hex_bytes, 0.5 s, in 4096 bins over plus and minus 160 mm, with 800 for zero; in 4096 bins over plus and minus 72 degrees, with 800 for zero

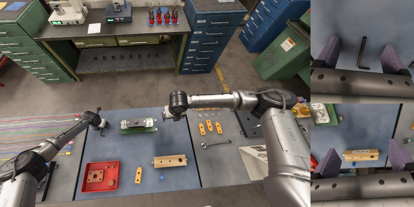R 97 591 226, 0 100 0, 98 0 19, 94. L -386 817 237, 0 100 0, 100 0 -9, 81. Base. Camera 1691, 0 89 46, 100 0 0

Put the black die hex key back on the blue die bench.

8008008008008008000067FF80473F800800800000800800800
